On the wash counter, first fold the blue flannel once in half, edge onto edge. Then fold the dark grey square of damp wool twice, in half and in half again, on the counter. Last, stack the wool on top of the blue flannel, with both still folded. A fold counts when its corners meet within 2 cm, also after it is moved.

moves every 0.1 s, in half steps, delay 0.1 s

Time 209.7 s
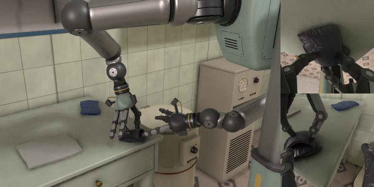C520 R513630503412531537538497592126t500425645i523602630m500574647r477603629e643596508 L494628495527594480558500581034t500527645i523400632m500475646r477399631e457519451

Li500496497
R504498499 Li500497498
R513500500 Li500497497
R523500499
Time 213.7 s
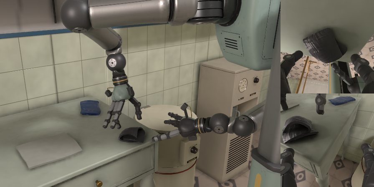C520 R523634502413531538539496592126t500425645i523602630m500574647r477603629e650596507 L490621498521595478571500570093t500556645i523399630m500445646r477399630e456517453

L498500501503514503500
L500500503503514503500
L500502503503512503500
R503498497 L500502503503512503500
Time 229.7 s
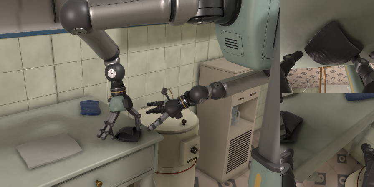C520 R510632523415552501498495600126t500424645i523602630m500574647r477603629e647585542 L487630491518596480587494549094t500556645i523399630m500445646r477399630e457518448

R451502513499482490500 L500500500
R452504499 L499500498
R469502492 L500500500
L501498504
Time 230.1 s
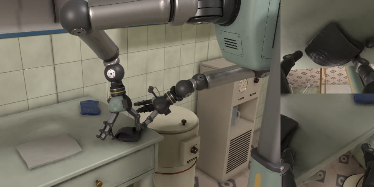C520 R499633526418557492487496599126t500424645i523602630m500574647r477603629e634580546 L486630491518596480587494549094t500556645i523399630m500445646r477399630e457518448

L502498509
R504498502500500500500 L502498509
R503500500 L502498509
L499498508
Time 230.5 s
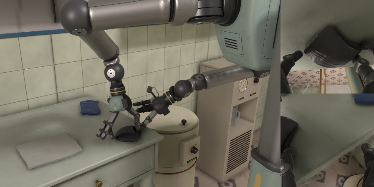C520 R498633526418557492487496599126t500424645i523602630m500574647r477603629e632579545 L486630493518596480587494549094t500556645i523399630m500445646r477399630e457519450

L499498508
L500498506
L503498503
hold
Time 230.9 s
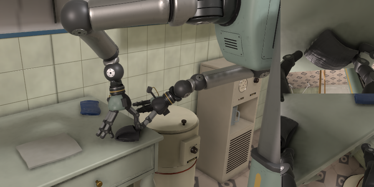C520 R498633526418557492487495599126t500424645i523602630m500574647r477603629e632579545 L486630495518596480587494549094t500556645i523399630m500445646r477399630e457519451

hold
L502498499
R506496500
R524492503e517496514
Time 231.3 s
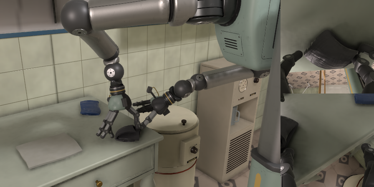C520 R498633526418557492487495599126t500424645i523602630m500574647r477603629e632580545 L486630495518596480587494549094t500556645i523399630m500445646r477399630e457519451

R542490506
R547490496500510506500
R543488476500522513500
R543490458500528516500
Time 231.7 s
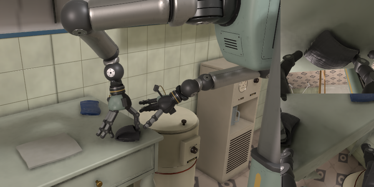C520 R507631525416554498495495600126t500424645i523602630m500574647r477603629e643583544 L486630495518596480587494549094t500556645i523399630m500445646r477399630e457519451

R539490450500528516500e539534448
R532492448500528516500
R528494450502528517500
R516496449503530519500
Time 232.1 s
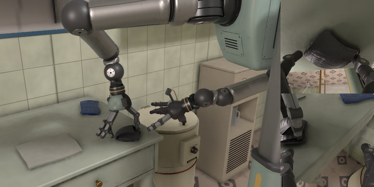C520 R514629514412544516516496599126t500424645i523602630m500574647r477603629e649590531 L486630495518596480587494549094t500556645i523399630m500445646r477399630e457519451

R504498449503530519500
R489498457504528517500e458522412
R478500469505526515500e449512423
R471508485502516509500
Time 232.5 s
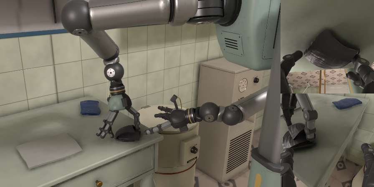C520 R512629506412532535536497593126t500424645i523602630m500574647r477603629e642595513 L486630495518596480587494549094t500556645i523399630m500445646r477399630e457519451

R472516498
R484512503
L504496499
R502498499 L507484499
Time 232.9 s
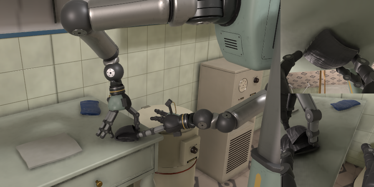C520 R508632506413531537538497592126t500424645i523602630m500574647r477603629e638595509 L486630495518596480587494549094t500556645i523399630m500445646r477399630e457519451

L509472498
L510468496502500499500
L511468498
L511470498
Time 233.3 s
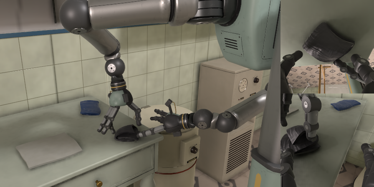C520 R508632506413531537538497592126t500424645i523602630m500574647r477603629e638595509 L487624495518596481587493549094t500556645i523399630m500445646r477399630e457517449

L510470499
L507480499
hold
hold
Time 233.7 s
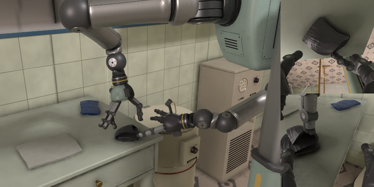C520 R508632506413531537538497592126t500424645i523602630m500574647r477603629e638595509 L488620495518596481587493549094t500556645i523399630m500445646r477399630e457516447

hold
hold
L504498499498494501500t500497500i500499499m500503500r500499499
L504496499497490503500t500493500m500506500
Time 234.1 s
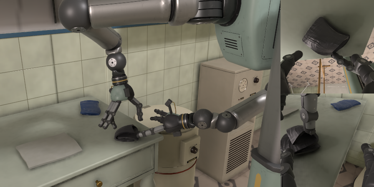C520 R508632506413531537538497592126t500424645i523602630m500574647r477603629e638595509 L488620495518596480586494550093t500556645i523399630m500445646r477399630e457516448

L503496500500488503500t500490500m500509500
L501498502500488503500t500490500m500511500
L503498500498490501500m500511500
L503496500498490501500t500495500m500512500
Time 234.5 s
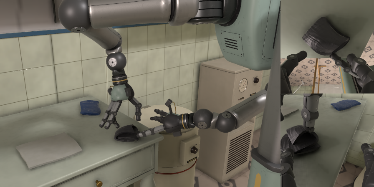C520 R508632506413531537538497592126t500424645i523602630m500574647r477603629e638595509 L488620495518596481582496557074t500547645i523399631m500455646r477399631e457516447

L503496500500488500500t500495500m500512500
L503498500500488500500t500494500m500512500
L502498499498488501500t500492500m500512500
L500496500498490501500t500491500m500512500
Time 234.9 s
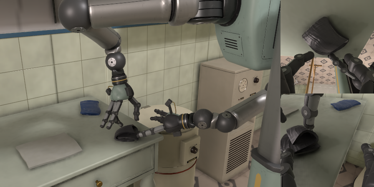C520 R508632506413531537538497592126t500424645i523602630m500574647r477603629e638595509 L489620495520596482577496564055t500542645i523399631m500469646r477399631e457516447

L501496502500490503500t500489500m500510500
L503498500500488503500t500488500m500504500
L503498500500488500500t500488500m500504500
L501496502500490500500t500497500m500501500
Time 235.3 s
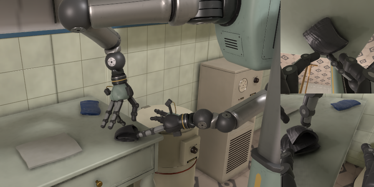C520 R508632506413531537538497592126t500424645i523602630m500574647r477603629e638595509 L488619496520596483571498571032t500529645i523399631m500479646r477399631e457516446

L501496502498490501500t500496499i500499499m500509498r500499499
L503496500498488501500i500498498m500501500r500498498
L503496500500488500500t500495500
L503498500501490502500
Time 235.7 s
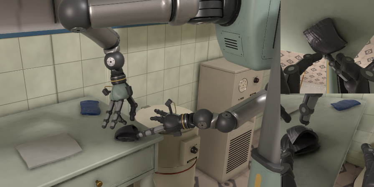C520 R508632506413531537538497592126t500424645i523602630m500574647r477603629e638595509 L488619496521596484564498577025t500525645i523400631m500482646r477400631e457516445

L503498500500488503500t500498500m500499500
L503496500498488501500t500495498i500499499m500508497r500499499
L501496502498490501500t500499500i500497498m500499500r500497498
L500498500498490501500t500497499i500498498m500503499
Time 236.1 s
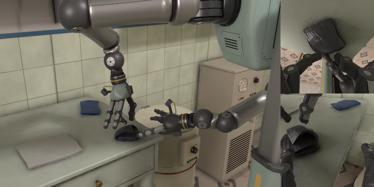C520 R508632506413531537538497592126t500424645i523602630m500574647r477603629e638595509 L488619497521597485558500582018t500521644i523400632m500485645r477400632e457516444

L502498499500488500500t500494499i500501500m500507498r500501500
L503496500500488500500t500490497i500506505m500513495r500506505
Lt500501501i500498498m500495502r500498499
hold
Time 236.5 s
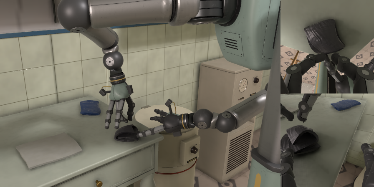C520 R508632506413531537538497592126t500424645i523602630m500574647r477603629e638595509 L488619497522597486552500586006t500515643i523402633m500491643r477401633e457516443

hold
hold
R515492495501500502500 L518498493501498504500
R528488492 L532500488500496506500
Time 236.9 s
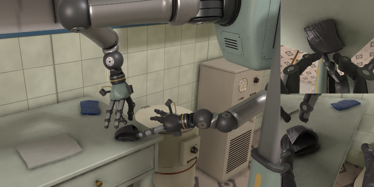C520 R509631505412531537538497592126t500424645i523602630m500574647r477603629e639595509 L489619496521597487551500586021t500520645i523398629m500481646r477398629e457516443

R535492488 L536500487500494506500
R537500484 L535502488500494506500e498496507
R535506486 L526504491500494506500
R534508487 L518504493500494506500
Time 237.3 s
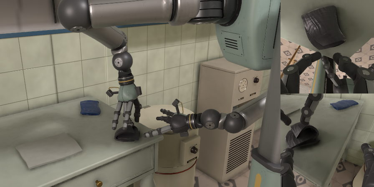C520 R516631503412531537538497592126t500424645i523602630m500574647r477603629e645596509 L496619494518598487547503588021t500520645i523397629m500481647r477398629e457515444

R532512488e517502498 L511512491
R529514488e513502500 L506518492501500502500
R519510494 L506524495
R509504498 L505528496
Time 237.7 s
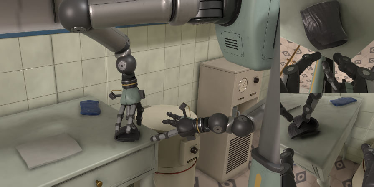C520 R522634501412531537538497592126t500424645i523602630m500574647r477603629e648596509 L497624493516598488546504589021t500520645i523397629m500481647r477398629e457517445

L500528497
L498524494
L495514491
L494504490
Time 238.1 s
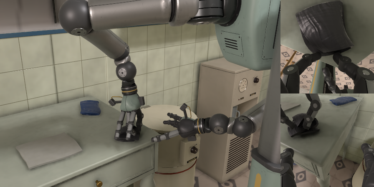C520 R522634501412531537538497592126t500424645i523602630m500574647r477603629e648596509 L497629492517598487546504589021t500520645i523397629m500481647r477398629e457518446

L492500488
L492498488
L495498488
L497498487
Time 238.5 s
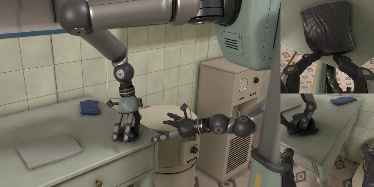C520 R522634501412531537538497592126t500424645i523602630m500574647r477603629e648596509 L494629490516598488546503589021t500520645i523397629m500481647r477398629e457518443

L497498487
L498498486
L498498486
L501498486
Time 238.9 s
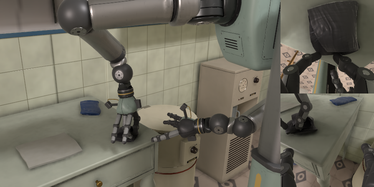C520 R522634501412531537538497592126t500424645i523602630m500574647r477603629e648596509 L494629487516598488546503589021t500520645i523397629m500481647r477398629e458517441

L501498486
L501498486
L502498490
hold
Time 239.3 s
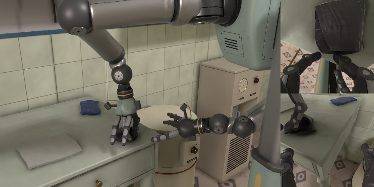C520 R522634501412531537538497592126t500424645i523602630m500574647r477603629e648596509 L493629484516598488546503589021t500520645i523397629m500481647r477398629e458517437

hold
hold
hold
R492490515 L502496499
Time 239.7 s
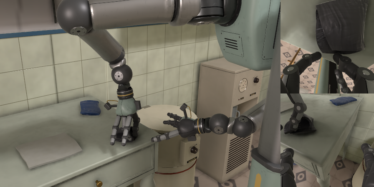C520 R522634501412531537538497592126t500424645i523602630m500574647r477603629e648596509 L493629484516598488546503589021t500520645i523397629m500481647r477398629e458517437

R481480533501502502500 L500494497
R475480538 L500492497
R472484532e476494521 L500492497
R464486526 L500492497
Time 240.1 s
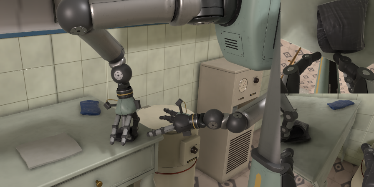C520 R516631508413530538539496592126t500424645i523602630m500574647r477603629e645595513 L493628484516598488546503589021t500520645i523397629m500481647r477398629e458516436

R459488520
R456494514 L502496499
R459498511
R474500507
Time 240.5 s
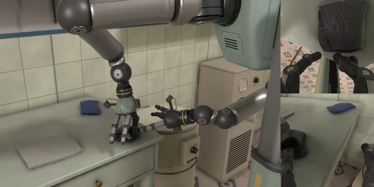C520 R506629512413530538539496592126t500424645i523602630m500574647r477603629e637594513 L493627484516598488546503589021t500520645i523397629m500481647r477398629e458516436

R494498502
hold
hold
hold
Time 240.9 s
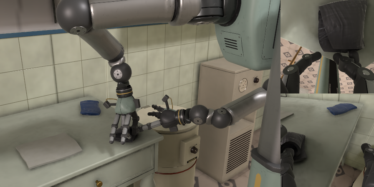C520 R505629512413530538539496592126t500424645i523602630m500574647r477603629e637594513 L493627484516598488546503589021t500520645i523397629m500481647r477398629e458516436

R502502499
R502506499499500498500
R503506497
R503506497
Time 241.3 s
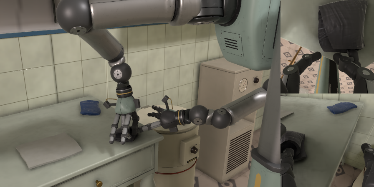C520 R505631512413531538539497592126t500424645i523602630m500574647r477603629e637594512 L492627484516598488546503589021t500520645i523397629m500481647r477398629e458516436

R502506499
R503504500
R503504500
R503506497500498500500
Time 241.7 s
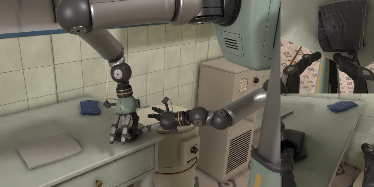C520 R505632512413531538539497592126t500424645i523602630m500574647r477603629e636594512 L493627484516598488546503589021t500520645i523397629m500481647r477398629e458516436

R503508497
R503508500e494498505
R503496500e499500498
R504494499502500499500t500501500e502502496
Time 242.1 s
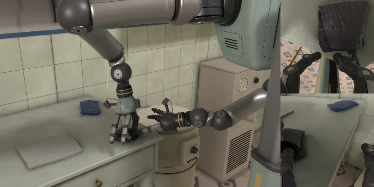C520 R505633512412530537538498592126t500424645i523602630m500574647r477603629e636594512 L493627484516598488546503589021t500520645i523397629m500481647r477398629e458516436

R503498497
hold
hold
hold
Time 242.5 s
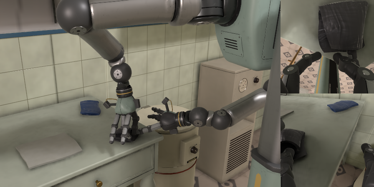C520 R505632512412531537538497592126t500425645i523602630m500574647r477603629e637594512 L493627484516598488546503589021t500520645i523397629m500481647r477398629e458516436

L499490498
L496484498
L496484498
L494488500
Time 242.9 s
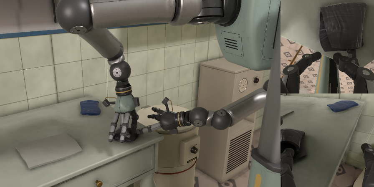C520 R505632512412531537538497592126t500424645i523602630m500574647r477603629e637594512 L492625483516598488546503589021t500520645i523397629m500481647r477398629e459515434

L491494502
L488498505
L487500503
L487500503
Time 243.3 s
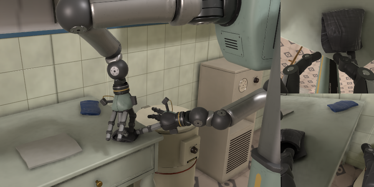C520 R505632512413531537538497592126t500424645i523602630m500574647r477603629e637594512 L489625484516598488546503589021t500520645i523397629m500481647r477398629e459515434

L491504502
L497508500
L500510494
L502510493
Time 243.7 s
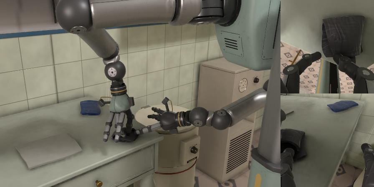C520 R505632512413531537538497592126t500424645i523602630m500574647r477603629e637594512 L487626485516598488546503589021t500520645i523397629m500481647r477398629e459515435

Rt500499500 L502510490
Rt500499500 L501506486
Rt500500501 L501504486
Rt500501500 L503502485
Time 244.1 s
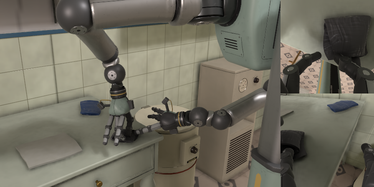C520 R505632512413531537539497592126t500423645i523602630m500574647r477603629e637594512 L487628483516598488546503589022t500521645i523397629m500481647r477398629e459515434

L504502483
L504500483
L504500489
Rt500501500
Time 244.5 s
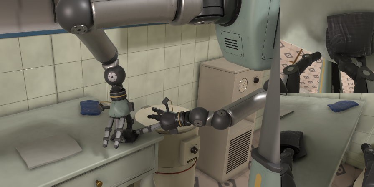C520 R505632512412531537538497592126t500424645i523602630m500574647r477603629e637594512 L487629480516598488546503589022t500521645i523397629m500481647r477398629e460515431

hold
hold
Rt500502501 L503490500
L503482500
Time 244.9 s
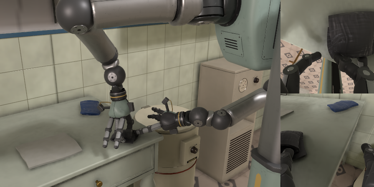C520 R505632512412531537538497592126t500424644i523602630m500574647r477603629e637594512 L487629479516598488546503589022t500521645i523397629m500481647r477398629e460515431

L503480497
L503482500
L503488500
hold
